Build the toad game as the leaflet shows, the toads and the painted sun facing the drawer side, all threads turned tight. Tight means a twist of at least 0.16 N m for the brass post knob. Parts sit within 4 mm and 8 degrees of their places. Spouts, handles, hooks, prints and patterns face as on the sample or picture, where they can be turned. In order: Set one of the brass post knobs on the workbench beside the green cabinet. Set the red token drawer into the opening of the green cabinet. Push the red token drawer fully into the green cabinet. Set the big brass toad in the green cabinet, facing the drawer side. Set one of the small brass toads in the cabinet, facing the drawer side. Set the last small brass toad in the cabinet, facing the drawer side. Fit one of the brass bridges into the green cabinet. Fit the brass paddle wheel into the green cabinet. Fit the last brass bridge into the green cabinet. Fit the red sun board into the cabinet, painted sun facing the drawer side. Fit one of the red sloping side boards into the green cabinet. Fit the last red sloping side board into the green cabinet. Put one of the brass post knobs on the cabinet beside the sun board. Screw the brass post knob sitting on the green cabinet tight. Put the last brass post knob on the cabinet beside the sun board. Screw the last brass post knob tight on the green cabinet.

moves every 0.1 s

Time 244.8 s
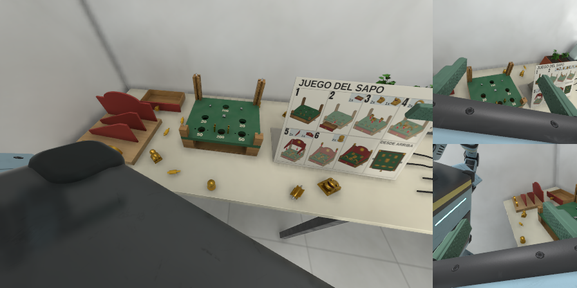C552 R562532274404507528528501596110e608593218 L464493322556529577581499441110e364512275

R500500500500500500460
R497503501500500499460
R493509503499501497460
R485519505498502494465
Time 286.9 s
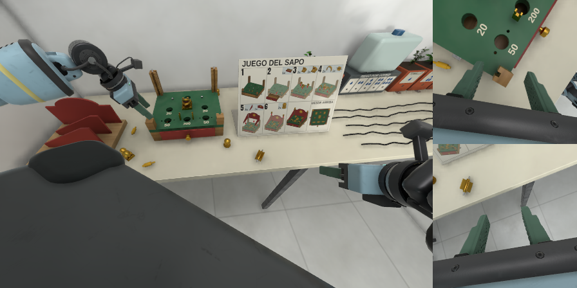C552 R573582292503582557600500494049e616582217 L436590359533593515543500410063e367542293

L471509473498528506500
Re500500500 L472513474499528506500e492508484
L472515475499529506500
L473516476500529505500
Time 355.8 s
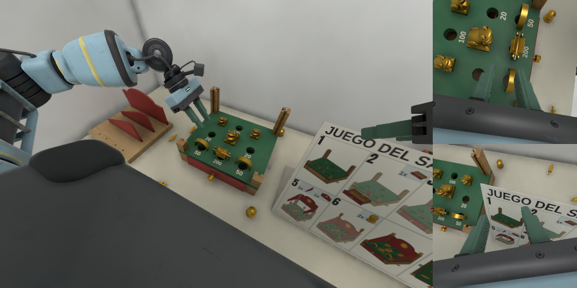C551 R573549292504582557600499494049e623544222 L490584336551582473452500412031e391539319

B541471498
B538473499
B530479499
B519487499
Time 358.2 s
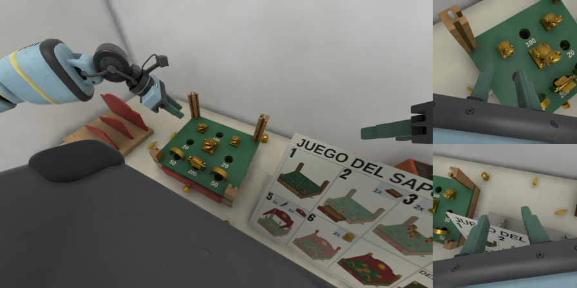C552 R573549292504582557600500494049e625544223 L467582350554582520534500406034e372541301

L470499517500469500500
L469499516500469500500
L469498516500470500500
L469498516500470500500
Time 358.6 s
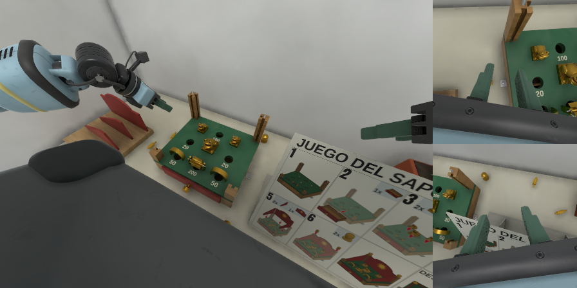C552 R573549292504582557600500494049e625544223 L454582357540582542572500431034e367541294

L468499515499470500500
L468499515500469500500
L467499514500469500500
L467499513500470500500
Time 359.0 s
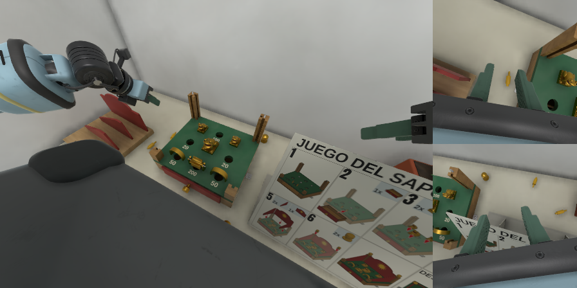C552 R573549292504582557600500494049e625544223 L440581364517582555595500470034e366542292

L467498513500470500500
L468498513500469500500
L468499513500469500500
L467499512500470500500
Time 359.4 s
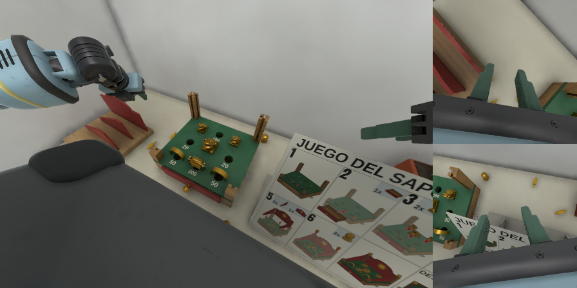C552 R573549292504582557600500494049e625544223 L427581369494582557599500510034e367541294

L467498511500470500500
L468498510499470501500
L468499510499470501500
L469499510500470500500
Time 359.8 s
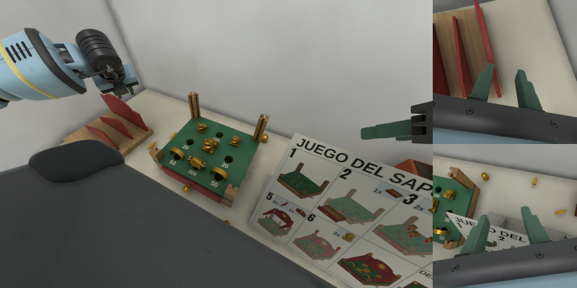C552 R573549292504582557600500494049e625544223 L411580374467582547582500558034e370541298

Re500500501 L470500510500471500500e509496512
L471501509500473500500
L475503508501479500500
L481508506500486501500
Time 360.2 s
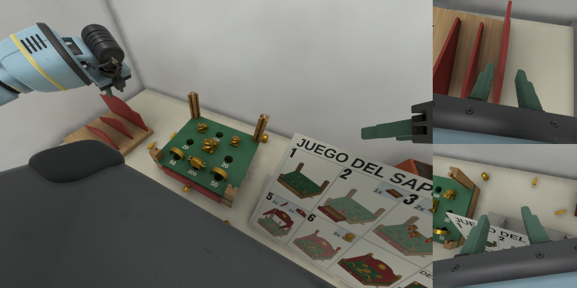C552 R573549292504582557600500494049e625544223 L400581377453582533557500582034e373540303

L488508505
L494506503500498500500
L497504501
hold
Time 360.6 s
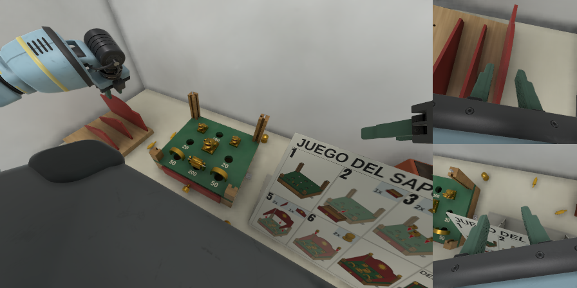C552 R573549292504582557600500494049e625544223 L397583379451582531553500585034e374540303

L500500500
hold
L500500501
L498504502
L496508504
L492514507500501500500
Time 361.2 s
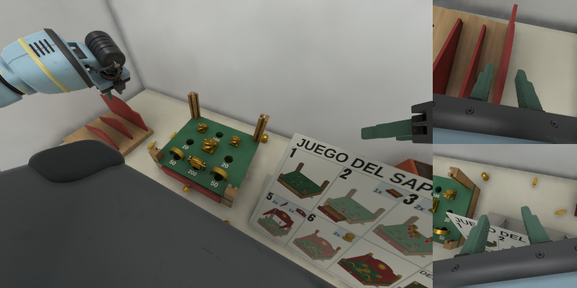C552 R573549292504582557600500494049e625544223 L396585380451582531553500585034e374540303

L489518509
L488519508
L490517506
L494512504
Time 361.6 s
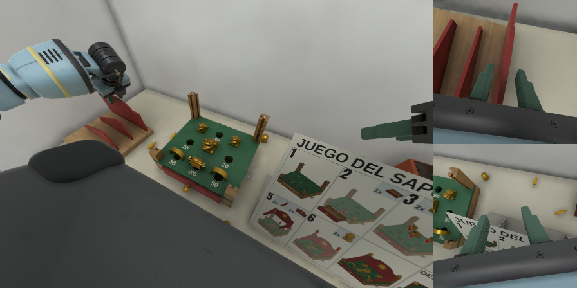C552 R573549292504582557600500494049e625544223 L392592383452582531554500584034e374542303

L496506502
L499502501
hold
hold
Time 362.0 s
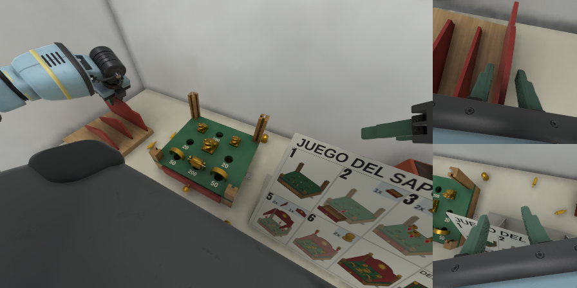C552 R573549292504582557600500494049e625544223 L391594383452582531554500584034e374542303

L500500500500500500466
hold
hold
hold
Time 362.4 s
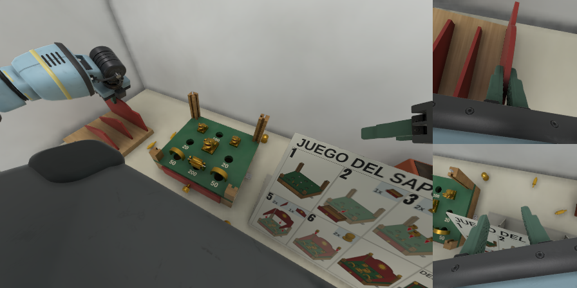C552 R573549292504582557600500494049e625544223 L391594383452582531554500584008e374542303

hold
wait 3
L500496500
L500492500
L501485500
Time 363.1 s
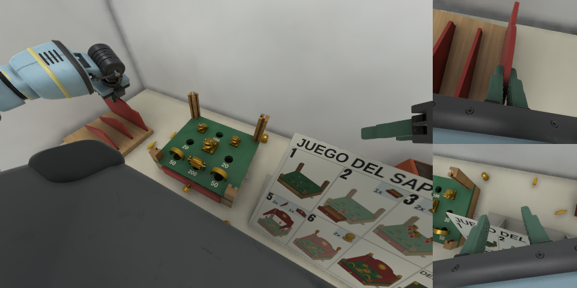C552 R573549292504582557600500494049e625544223 L391592383452582531554500584007e374542303

L502479500500502500500
L508473499500507500500
L515471498500512500500
L523470498500520500500
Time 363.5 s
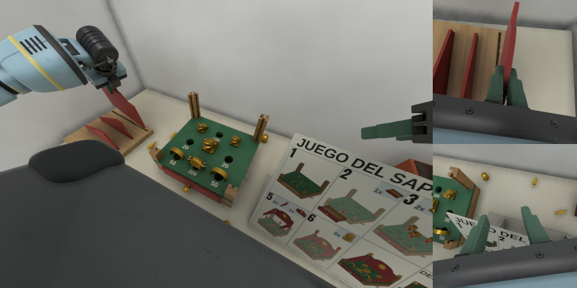C552 R573549292504582557600500494049e625544223 L395581383457582537565500576007e373541302

L530470497500526500500
L534469496501529500500
L536468496501530500500
L536469496500530500500
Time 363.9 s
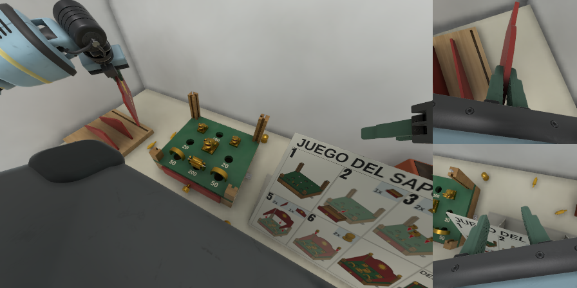C552 R573549292504582557600500494049e625544223 L410567381477582553591500541007e371539299

L536469495500530500500
L536469494500530500500
L536469494500530500500
L537469494500530500500
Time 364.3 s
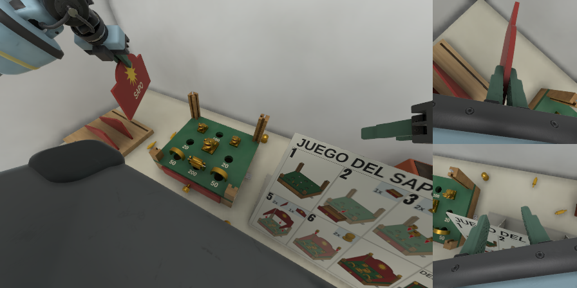C552 R573549292504582557600500494049e625544223 L426554379502582557600500496007e371538300

L537469493500530500500e507491507
L538472492500530500500e508490508
L539476492501530500500e510489509
L541485490501530500500
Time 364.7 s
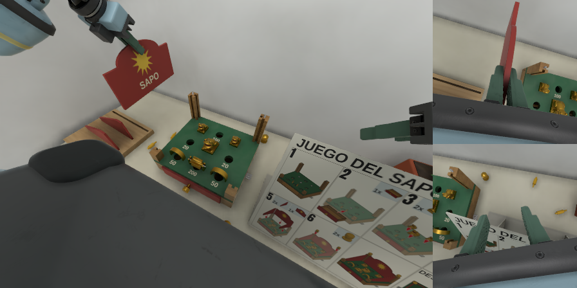C552 R573549292504582557600500494049e625544223 L443543375527582551588500453007e375534304

L544490489500530500500
L546496489500530500500
L547499489500530500500
L547500487500530500500
